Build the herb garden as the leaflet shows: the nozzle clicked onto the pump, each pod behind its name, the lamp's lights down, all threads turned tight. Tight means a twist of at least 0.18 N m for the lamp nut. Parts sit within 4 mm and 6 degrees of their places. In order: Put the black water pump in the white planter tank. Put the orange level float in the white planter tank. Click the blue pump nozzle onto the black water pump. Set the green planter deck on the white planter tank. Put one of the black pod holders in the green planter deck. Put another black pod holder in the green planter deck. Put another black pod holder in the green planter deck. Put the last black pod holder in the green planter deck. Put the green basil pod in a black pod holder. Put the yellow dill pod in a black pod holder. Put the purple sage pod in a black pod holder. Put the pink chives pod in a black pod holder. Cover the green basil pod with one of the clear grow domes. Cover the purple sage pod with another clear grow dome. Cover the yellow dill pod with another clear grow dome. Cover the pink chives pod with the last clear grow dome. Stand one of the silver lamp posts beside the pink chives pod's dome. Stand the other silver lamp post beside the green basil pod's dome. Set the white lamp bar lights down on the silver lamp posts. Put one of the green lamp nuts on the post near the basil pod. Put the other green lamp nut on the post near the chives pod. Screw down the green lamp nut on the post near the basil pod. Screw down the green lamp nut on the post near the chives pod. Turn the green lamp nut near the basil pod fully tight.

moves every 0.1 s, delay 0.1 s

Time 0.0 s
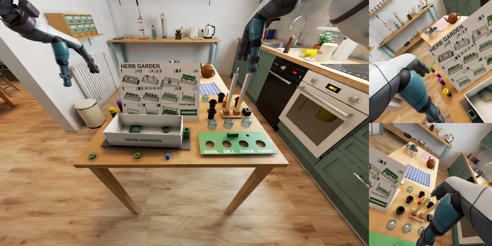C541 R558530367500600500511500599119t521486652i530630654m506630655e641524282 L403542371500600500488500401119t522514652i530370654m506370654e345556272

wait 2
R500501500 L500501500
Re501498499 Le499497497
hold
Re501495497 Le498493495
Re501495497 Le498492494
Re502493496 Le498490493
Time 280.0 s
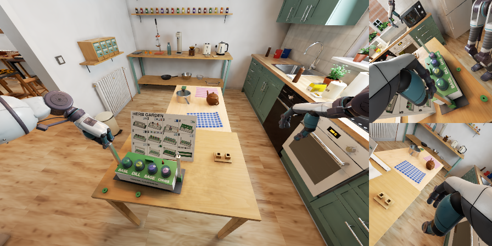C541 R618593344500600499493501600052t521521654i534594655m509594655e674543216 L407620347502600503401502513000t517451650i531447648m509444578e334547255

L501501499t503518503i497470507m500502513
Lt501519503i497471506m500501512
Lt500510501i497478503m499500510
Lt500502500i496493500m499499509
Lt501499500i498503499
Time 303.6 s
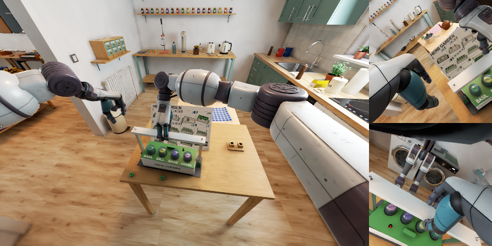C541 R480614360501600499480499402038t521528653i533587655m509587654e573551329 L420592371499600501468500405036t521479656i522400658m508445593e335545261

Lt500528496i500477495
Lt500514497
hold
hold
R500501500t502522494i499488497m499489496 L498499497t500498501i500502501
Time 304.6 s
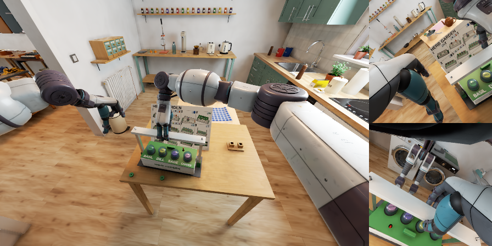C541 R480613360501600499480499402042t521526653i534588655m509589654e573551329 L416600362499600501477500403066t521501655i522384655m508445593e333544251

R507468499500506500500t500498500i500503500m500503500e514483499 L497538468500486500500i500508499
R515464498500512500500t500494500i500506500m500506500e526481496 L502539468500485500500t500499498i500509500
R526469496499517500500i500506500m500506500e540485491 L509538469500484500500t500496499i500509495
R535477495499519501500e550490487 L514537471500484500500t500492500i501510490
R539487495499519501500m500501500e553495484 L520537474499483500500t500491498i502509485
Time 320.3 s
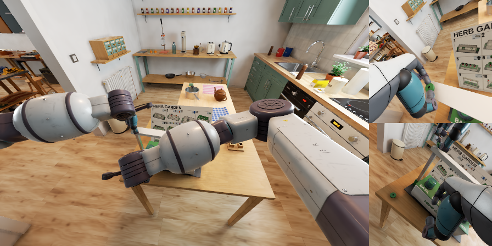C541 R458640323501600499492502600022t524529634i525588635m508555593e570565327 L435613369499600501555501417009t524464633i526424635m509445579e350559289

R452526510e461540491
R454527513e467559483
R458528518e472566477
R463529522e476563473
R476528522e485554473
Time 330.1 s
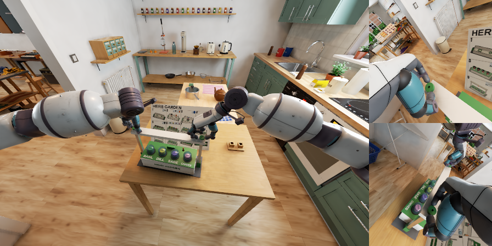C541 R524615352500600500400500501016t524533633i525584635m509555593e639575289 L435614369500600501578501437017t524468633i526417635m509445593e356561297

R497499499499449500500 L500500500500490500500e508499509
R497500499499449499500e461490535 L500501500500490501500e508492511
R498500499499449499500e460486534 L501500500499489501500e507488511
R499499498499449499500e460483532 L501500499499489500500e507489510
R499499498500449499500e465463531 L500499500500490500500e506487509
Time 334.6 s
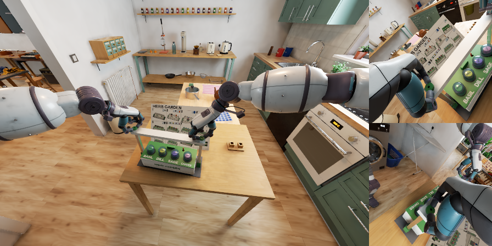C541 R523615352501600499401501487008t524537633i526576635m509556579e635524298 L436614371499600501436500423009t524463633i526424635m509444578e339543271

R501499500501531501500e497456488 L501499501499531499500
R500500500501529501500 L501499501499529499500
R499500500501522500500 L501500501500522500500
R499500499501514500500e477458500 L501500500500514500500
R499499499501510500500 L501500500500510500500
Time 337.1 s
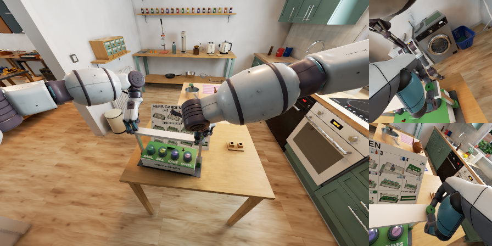C541 R525615350498600500580502560008t523537633i526576635m509556579e604511315 L438614369501600501518499598009t525463633i526424635m509444578e375538317

R498500498499538498500 L499500497500538502500e514468508
R498500499499524498500 L499499498501525502500e510475504
R499500499499511498500
hold
L499500500500500501500
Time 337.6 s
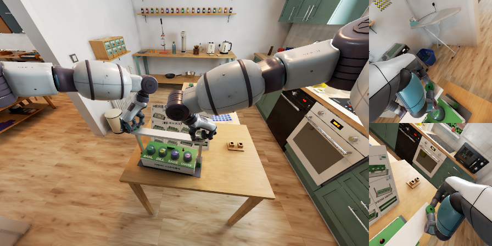C541 R525615350500600500599500515008t524538633i526576635m509556579e596514319 L437614368500600500562500579009t524463633i526424635m509444578e378528319

hold
hold
hold
R500500501 L500499500
hold
L500499501
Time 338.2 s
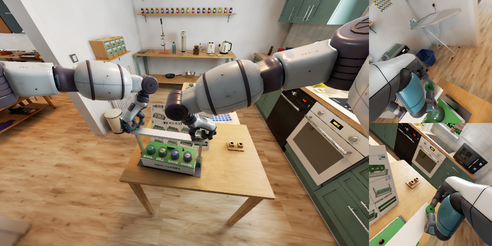C541 R525615350500600500599500515008t524538633i526576635m509556579e596514319 L437614369499600500562500579009t524463633i526424635m509444578e379528319

hold
hold
R500500500500501500500t502506498i501494498 L500499500500502500500t501493498i501506498
R500500500500502500500t501502499i501498499 L500499500500503500500t500498499i500502499
R500500500500503500500t500499500i500501500 L500499500500503500500t500501500i500500499
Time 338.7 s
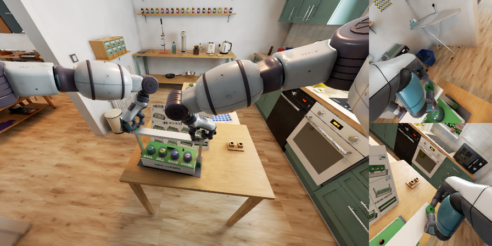C541 R525615350500600500599500514008t524537633i526576635m509556579e596514319 L437614369499600500563500577009t524463633i526424636m509444578e379528319

Li500500499
Rt500499500 Lt500501500i500500499
R501500500500498500500i500501500 L501499500500498500500t500501500i500499500
R501500500500491500500t500497500i499503500 L501499499500491500500t500503500i500497500
R501500500500482501500t500495500i499506500m500499504 L501500499501482500500t500505500i499493500m500501504
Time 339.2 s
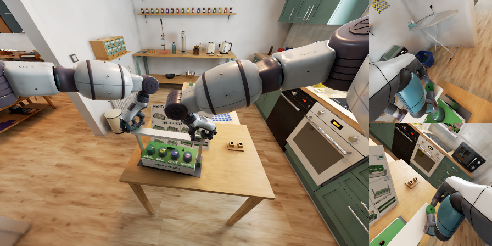C541 R525615350500600500599500514011t524535633i526579635m509556579e597514319 L438614369499600500563500578012t524466633i526422635m509444578e379528319

R501500501500467501500m500499508e516488490 L500501501501467500500t500503500i499494500m500501507e495505497
R501500501500454500500t501499500m500499509 L501500502500454500500t500500499i500497500m500499508
R501499501500447500500t500501500m500500507e535485478 L501499502500447499500t500498500m500500508e484507489
R501499501500445501500m500500505 L500500502500445499500i500501500m500500507
R500497501501445501500t500501500m500500503e549492468 L499499502500445499500m500501505e471506476
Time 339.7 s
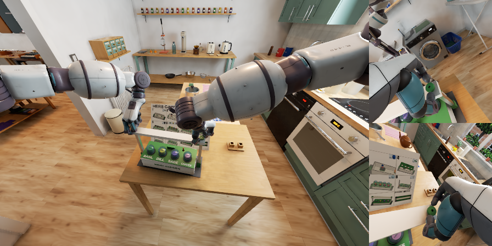C541 R525615350501600498563501577017t524532633i525584636m509554590e611508310 L438614369499600501494499600017t524468633i526416635m509445589e372531314

R500499501501445501500m500500502e549495466 L499501501500445499500
R500499502501445501500e548498464 L499499502501445498500
R500499502500446502500e542499465 L498500502501446498500
R500499501500451502500e530493471 L498500501501451498500
R500500501500456502500 L498500501501456498500
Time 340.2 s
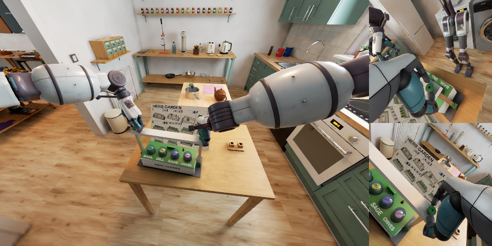C541 R525615352502600499470501595016t524532633i525584636m509554592e631504294 L437614370498600500413498549016t524467633i525417635m509446592e355533297

R499500502500463502500e499476489 L498500501501463498500
R499499502500475502500 L498500501501475499500
R499499502499485501500 L499500500501484499500
R500500501499488501500 L500500500501488499500e493497488
R500499501499489501500 L500500500501489499500
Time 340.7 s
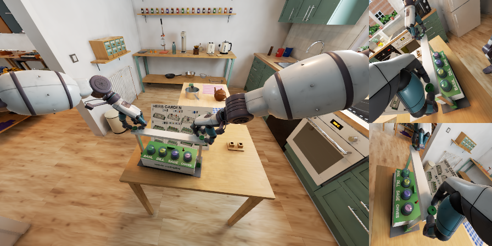C541 R525615352500600500427501568016t524532633i525584636m509554592e627492292 L437614370499600500400499500016t524467633i525417635m509446592e348534286

R499500500499489500500e474472503 L500499500500489499500e497499494
R499501500500489500500 L499501499500488500500
R499500502501489500500 L499500501501488500500
R500499502500489500500e524528499 L500499500501489500500
R501501499499488500500 L501500500500488500500
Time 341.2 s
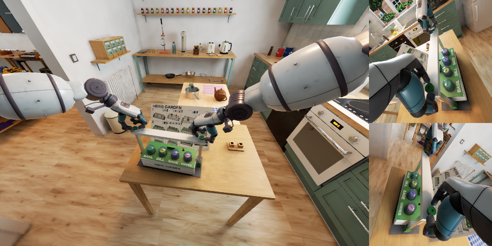C541 R525614352500600500415500552016t524532633i525584636m509554592e624490293 L437614371500600501402500479016t524467633i525417635m509446592e346533282

R502501500500482500500 L501499500500483500500
R501501500500477500500 L499500500500477500500
R500500500499474501500e522557503 L498501500500475500500
R498498500500473501500 L498499500501474500500
R498500500500472501500 L498501499500473500500
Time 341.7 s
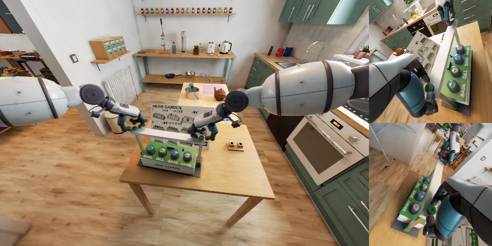C541 R524615352500600499402500522016t524532633i525584636m509554592e636514293 L436614371499600500414499449016t524467633i525417635m509446592e342533276

R499501500500471500500e494530513 L499500499500471500500e495508490
R499501501500471500500 L500500499500471500500
R498501501500470500500e483516518 L499500500501470500500
R498502500500468499500 L498501500501468501500
R498500500500467499500 L499500499501467501500
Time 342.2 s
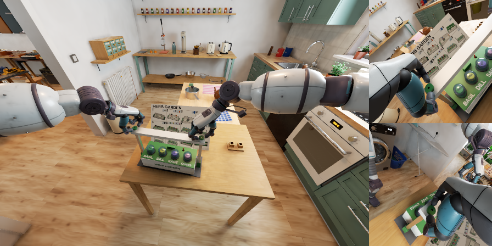C541 R524615352499600500407499463016t524532633i525584636m509554592e632531302 L436614371500600500457500410016t524467633i525417635m509446592e340536273

R498501499500466499500e472507523 L499500499500466500500
R499502499500462499500 L499500499500461500500
R499500500500457498500e462501526 L499500499500457501500e518492534
R499501499500453498500e458498527 L500501498500453502500
R499501499501449498500e456493525 L500501499500449502500
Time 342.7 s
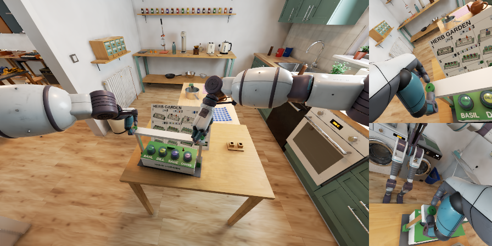C541 R523615352498600500454499411016t524532633i525584636m509554592e616534314 L435614370501600501526500403016t524467633i525417635m509446592e347533286

R499501499501446498500e456487522 L501501498499446501500
R500500499501445498500e459484518 L502500498499445502500e542493552
R501500499501452498500 L502500497498451502500
R501500499501462498500e478490508 L503500498498462502500e530499532
R501501499501476498500 L502501497498476502500
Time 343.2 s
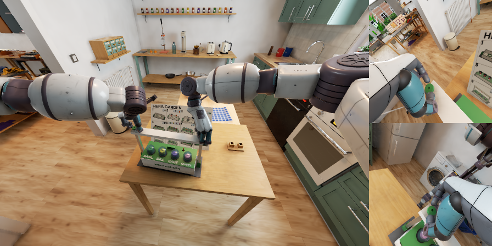C541 R523615350498600498542500409016t524532633i525584636m509554592e599529321 L436613369501600502593500463016t524467633i525417635m509446592e364531307

R500500499502489498500 L501500498499489502500
hold
R500500500
hold
hold
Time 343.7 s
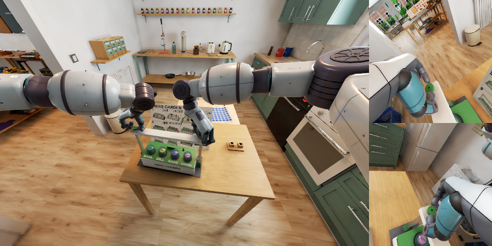C541 R524615350499600500556500417016t524532633i525584636m509554592e598528321 L436614369499600501597501477016t524467633i525417635m509446592e367531310

hold
L501501500
hold
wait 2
R499500500t500503500i500496500 Lt500497500i500504500
R498500500t500505500i501495500 L500500499t500496500i501505500
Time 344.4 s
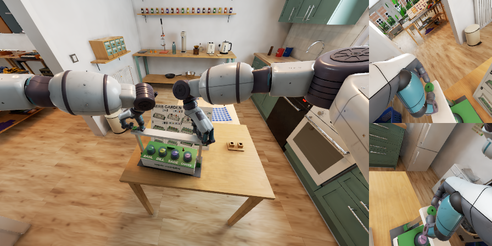C541 R524615350500600500556500417016t524533633i525584636m509554592e598528321 L436614369499600501597501477016t524467633i526417635m509446592e367531310

Ri501495500 Lt500496500i501505500
Ri501495500 Lt500497500i501505500
Rt500497500i500498500 Lt500500499i500502499
R500500500500501500500t500499499i500497498 L500500500500501500500t500497498i500504498m500500497
R500500500500507500500t501504498i501495497m500500496 L499500500499507500500t501494497i501507496m500501496
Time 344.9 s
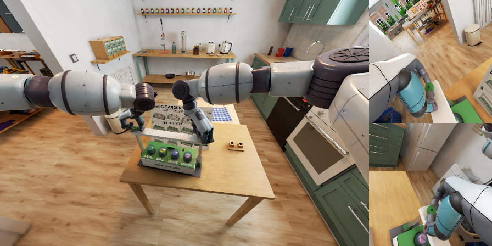C541 R523615350500600500555500417011t524535633i526578635m509554592e597528322 L436614369499600501597501477011t524465633i526422635m509446592e367531310

R499500500500515500500t501507497i501493496 L499500501499515500500m500500496
R499500501500531500500i501494497m500500496e512504496 L499500501500531499500t501492497i502508497m500500496e479497478
R499500501499546500500t500507498i501492498m500500496 L499499500500546499500i501508497m500500496
R500499501499553500500m500500496e532506486 L498499500500553499500t500493498m500500496e461503453
R500500501500554501500t501507498m500500496e538503481 L499499500501554499500m500500496
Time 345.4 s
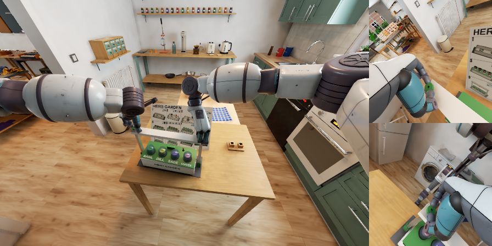C541 R523615350501600500496500400008t524537632i526576635m509554586e606531318 L436614369499600499565500424008t525463633i526423635m509446585e355531297

R500499502500552501500m500500496 L499499501501552498500m500500496
R501500502499550501500e541501476 L500500501501550498500
R501501502500545501500i501493496m500500496 L500499502501545498500t500492497i501509497m500499497
R501500502500540501500e534493476 L500499502501540498500e484505469
R501500501500537502500 L500500501500537498500
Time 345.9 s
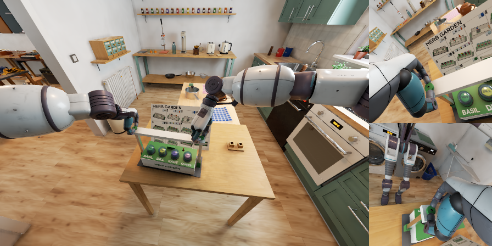C541 R523615352501600499421501438008t524537633i527575635m509554580e625530307 L436614370498600500485500401009t525463633i526423635m509445579e341535276

R501500501501535501500i501493497m500502499e527489477 L500500501500535498500
R501500500501533501500e522486479 L500500501500533499500
R501499500501531501500 L500499501500531499500
R501500500500530501500e513479483 L500500502499530499500
R501500501500530501500 L501500502499530499500
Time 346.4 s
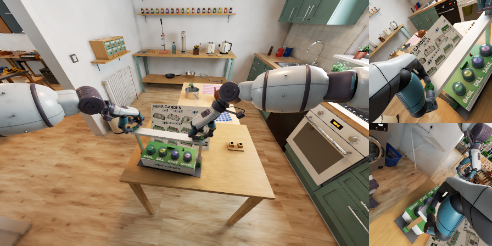C541 R523615352501600499400501494009t524537633i527575635m509556579e635521297 L436614371499600500431499427009t525463633i526424635m509445579e340536273

R501500501501530501500e500462487 L501500502500530499500e503508510
R500500500501530500500 L501500501500530499500e504514511
R500499499501525500500 L501499500500526499500
R499500499501517500500 L501499500500518500500
R499500500500512500500 L501500500499512500500
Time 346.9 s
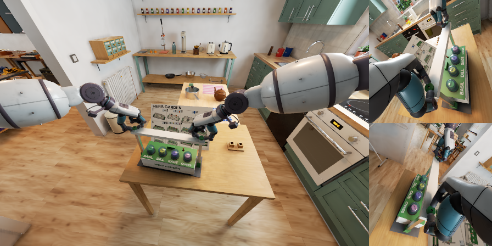C541 R524615352500600499408500538009t524537633i527575635m509556579e631502293 L436614371500600501406501465009t525463633i526424635m509445579e342539277

R500500500500510500500 L502500500499510500500
R500500501501509499500e470464502 L502499500500510500500
R500500501501509499500e474470501 L501499500500510501500
R499500500500509499500e483483501 L500500499500510501500
R500500499500510499500e494494500 L501500499500509501500
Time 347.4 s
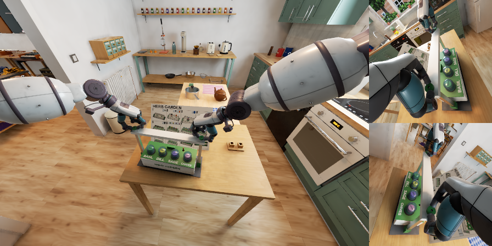C541 R524615352499600499417500556009t524536633i527575635m509556579e618484293 L437614371500600501401500485009t525464633i526424635m509445579e345540282

R500500500500510499500 L501500500500509500500
R500499502501510500500 L501499500500510500500
R501502501500510500500 L501501500499510501500
R501500501500513499500e526534498 L502499500499513501500
R500500501500522499500 L501500500500522501500e513499521
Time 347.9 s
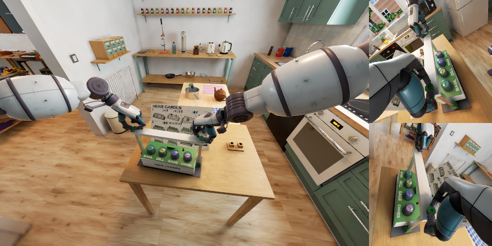C541 R524615352499600499428501569009t523536633i527575635m509556579e625491292 L437614371500600501400500501009t525464633i526424635m509445579e346540285

R500500500501530499500 L501501499500530501500
R501498502502534499500 L501499500500534501500
R501501501501541500500e492521517 L501502499499541501500e527499535
R501500500501548499500 L501500499499548501500
R500499500501553499500e462504533 L501500499499552501500e535495540
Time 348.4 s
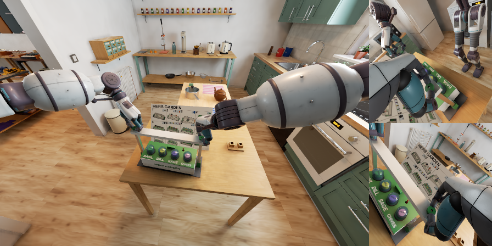C541 R525615352499600499491501600009t523536633i527575635m509556579e629509298 L437614370501600501426500567009t525464633i526424635m509445579e358540302

R500500499500555498500 L501501499500554502500e536490538
R500500498500555498500 L500500499500555502500e535488533
R499500498500555498500 L500500498500555502500
R499500498499555497500e450506529 L500500498500555502500e525492521
R499501497498553497500e453504524 L500500498500554503500e521484516
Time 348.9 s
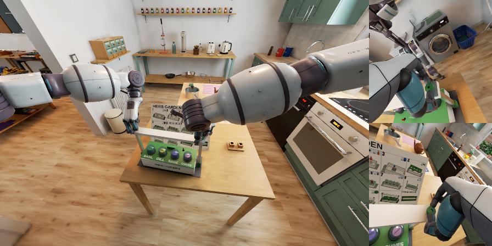C541 R525615351497600500573502569009t523537633i527575635m509556579e611511311 L438615369502600501506499600009t525464633i526424635m509445579e371537315

R498500497499545497500 L499499498501545503500e516477510
R498500498499533498500 L499500498501533502500
R499500499499518499500 L500500499500519502500
R499500499499507499500 L500500499
hold
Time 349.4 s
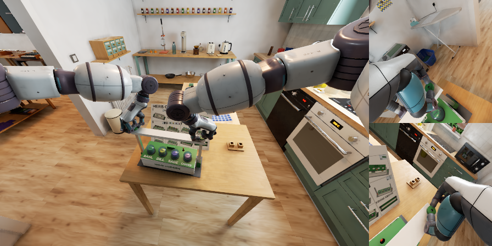C541 R525615350499600500599501515009t523537633i526576635m509556579e597514319 L437614369500600500562500578009t525463633i526424635m509445579e378531319

L499500500501500500500
hold
Rt502506498i501494498 Lt500493498i501506497m500499499
R500500500499501499500t501502499i501498499 L500500500500501501500t500497499i500502499m500499500
R500500500500502500500t500499500i500500499 L500500500500502501500t500501500i500500501m500501500
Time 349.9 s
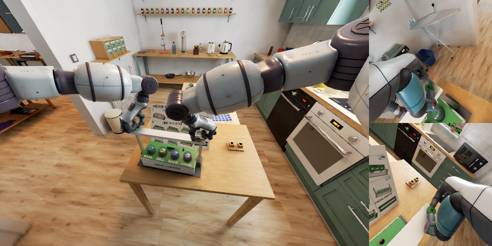C541 R525615350500600500599500514009t524537633i527576635m509556579e596514319 L437614369500600500563500578010t525464633i526424636m509444579e378531319

R500500500500502500500i500501500 L500500501500503500500i500499500m500501501e501496500
R500500500500502500500t500499500 Lt500501500
Rt500499500i500501500 L500500500t500501500
R500501500500498500500t500497500i499502500 L500501500500498500500t500503499i500498499
R500500500500491500500t500494500i499507499m500499503 L500500500501492500500t500506500i499493499m500500503
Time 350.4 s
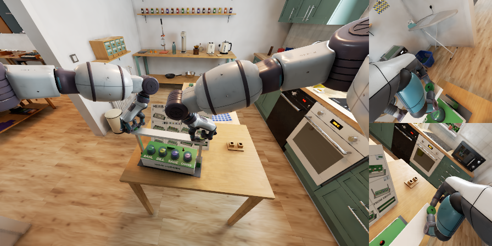C541 R525615350500600500599500512012t523535633i526578635m509556579e596515319 L437615369500600500565500576012t525466633i526422636m509445579e378530319

R500500500499483499500t500496500m500499507 L500499501501484500500t499504500m500500507
R501500501500469500500t501500500i500503500m500500507e512488492 L501499501500468500500t499500500i499497500m500501509e496504498
R501500501500455500500t501502500m500500508 L501500501500454500500t500497500m500500507
R501499501500447501500m500500506e535485479 L500500501500447500500m500500506e484508488
R501498501500445501500t500501500m500499505 L500499502500446499500t500499500
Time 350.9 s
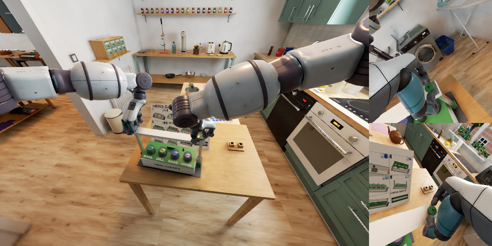C541 R525615350501600498572501569017t524532633i526584635m509555589e606509313 L438614369499600501506499600017t524468633i525416635m509446590e374533316

R501497501501445501500m500499503e548490469 L500499502500445499500e473505476
R500499501500445501500 L500501501500445499500
R500498502500445502500e550498464 L499499502501445499500e465503464
R500500501500446502500e543498465 L498500502501446498500
R500499501500451502500 L498499502501451498500
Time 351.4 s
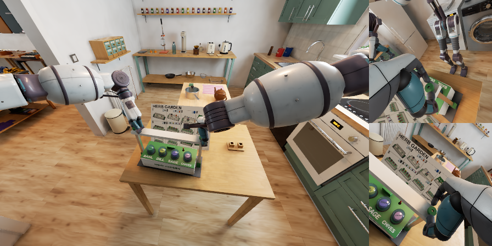C541 R525615351502600499480502598016t524533633i526584635m509554592e628505297 L438614370498600501419498559016t524468633i525416635m509446592e358535301

R499499501500457502500e516488480 L498499501501457498500
R499500502500463502500e500476488 L498500501501462498500e476502467
R499499502499473502500 L498500500501473498500
R499499502499482502500 L499500500501482498500
R499500501499487501500 L499501500501487499500
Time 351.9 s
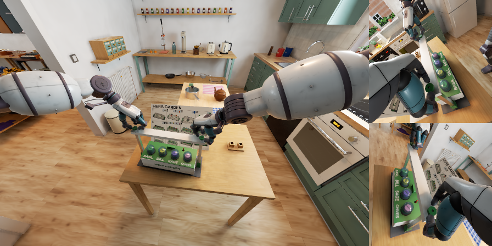C541 R524615352501600499429501570016t524533633i526584635m509554592e628495292 L437614371499600500400499503016t524468633i525416635m509446592e348536287

R500501501500488501500 L500500500500488500500
R500500501500488501500e476473503 L500499500500488500500
R500500501500488500500e485485503 L500500500501488499500
R499498502500488500500 L499499500501487499500
R500504499499488500500e526535501 L499504499500487500500
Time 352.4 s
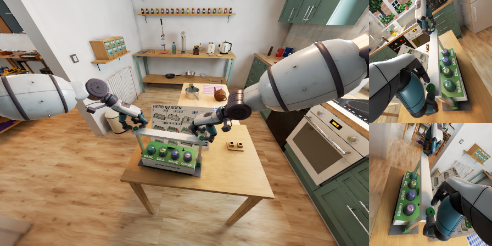C541 R524616353500600500415501552016t524532633i526584635m509554592e623490294 L437616372500600500402500480016t524468633i525416635m509446592e346536283

R501501501499485500500e535549498 L501499501500485500500e492500488
R501500501500479500500 L501499500500480500500
R501498500500475500500 L499497501501476501500
R500500499500473501500e516551504 L498501499500474501500
R498500500500472501500 L498501499500473500500
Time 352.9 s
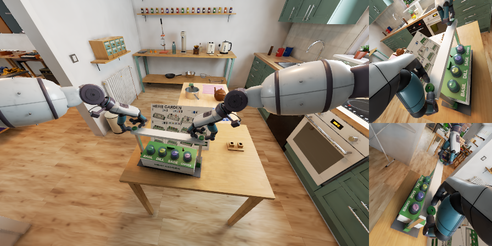C541 R524615352501600499402501521016t524532633i526584635m509554592e635511293 L436614371499600500414499449017t524468633i525416635m509446592e342535277

R498501501499471500500 L498501500501472499500
R499502500499471500500e490526516 L498501500501470500500
R499501501500470500500 L499500500500470500500
R499500500500468500500 L500500499500469500500
R498501500499467499500e476512521 L499500499500467500500
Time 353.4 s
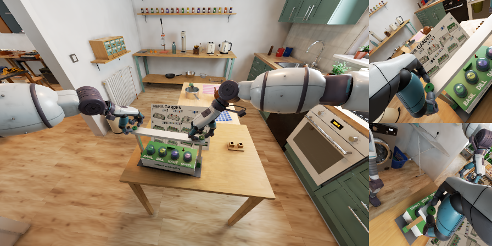C541 R523614352499600500407499462016t524532633i526584635m509554592e632530301 L436614370500600500457500410017t524468633i525416635m509446592e340536272

R498502500500466499500 L499500499501466501500
R498501500500464499500e469504524 L499500499501463501500
R498503499500459499500 L499502498500459501500
R498501500500455498500e460500526 L499501499500455501500e522491539
R499500500500450498500e456496525 L500500499500450501500
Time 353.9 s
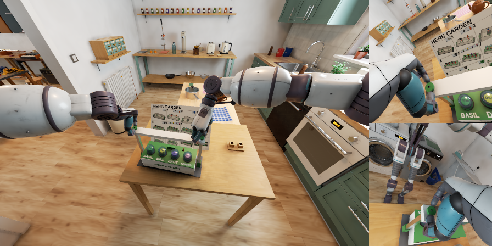C541 R523614351498600499455499411016t524532633i526584635m509554592e617534313 L435613370501600501527501404016t524468633i525416635m509446592e346534283

R499501499500447498500e454488523 L501501498499447501500
R500503498501446498500e457486519 L501502498498445502500
R500501498501448498500e464486514 L501500498498447502500
R500500498501457498500 L503500497499457502500
R501501498501469498500 L503501497498470502500
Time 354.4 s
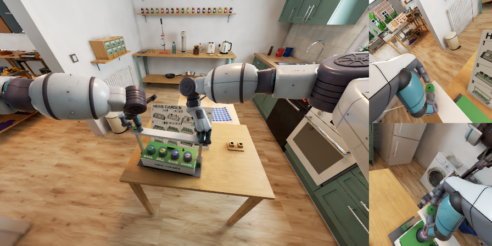C541 R523615350498600498544499410016t524532633i526584635m509554592e599530321 L436614369501600502593500464017t524468633i525416635m509446592e363531306

R501500499501484498500e491494503 L502501498498484502500
hold
hold
hold
R500500501t500502500i500498500 L500500499t500498500i500502500
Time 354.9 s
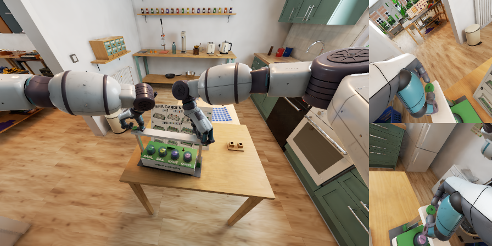C541 R523615350500600499556499417016t524532633i526584635m509554592e597528322 L436614369499600501597501477017t524468633i525416635m509446592e367532310

Rt500505500i500495500 Lt500496500i501505500
R501500501 L500500499t500496500
Ri501495500 Lt500497500i501505500
Rt500498500i500499500 Lt500502500i500505500
R500500500500501500500t500501498i500497498m500500498 L500500500500501500500t500501499i500501499
